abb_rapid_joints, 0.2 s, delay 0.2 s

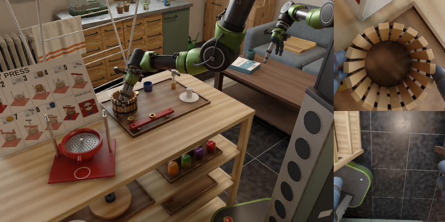R joints 7 27 57 33 -106 53, 595 -223 144, 5 2 -100, 52 -85 1, 126, tips 0 -75 146, 12 74 147, -12 74 147. L joints 44 9 70 36 -45 92, 481 576 81, 12 39 -91, 95 -30 0, 113, tips 0 67 146, 12 -63 147, -12 -63 147. Torso joints 816. Base. Camera -587 630 718, 80 -19 -56, -23 -97 0
T_ROB_R: MoveAbsJ [7.3,27.3,56.6,33.2,-106.3,53.3], vmax, fine, tool0;
T_ROB_R: g_MoveTo 126.1;
T_ROB_R: Set_thumb [0.0,-74.8,145.6];
T_ROB_R: Set_index [11.5,73.6,146.7];
T_ROB_R: Set_middle [-11.5,73.6,146.7];
T_ROB_L: MoveAbsJ [43.6,8.5,69.8,36.0,-44.5,91.7], vmax, fine, tool0;
T_ROB_L: g_MoveTo 112.8;
T_ROB_L: Set_thumb [0.0,66.5,146.1];
T_ROB_L: Set_index [11.5,-63.4,146.6];
T_ROB_L: Set_middle [-11.5,-63.3,146.8];
Set_torso [816.2];
Set_base [0.0,0.0,0.0];

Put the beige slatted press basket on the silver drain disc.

T_ROB_R: MoveAbsJ [7.3,27.2,56.8,33.2,-106.4,53.4], vmax, fine, tool0;
T_ROB_L: MoveAbsJ [49.5,3.4,83.4,41.1,-51.2,89.9], vmax, fine, tool0;
T_ROB_L: g_MoveTo 97.4;
T_ROB_L: Set_thumb [0.0,49.8,149.6];
T_ROB_L: Set_index [11.5,-46.9,148.6];
T_ROB_L: Set_middle [-11.5,-48.4,148.8];
Set_base [0.1,-0.1,0.0];
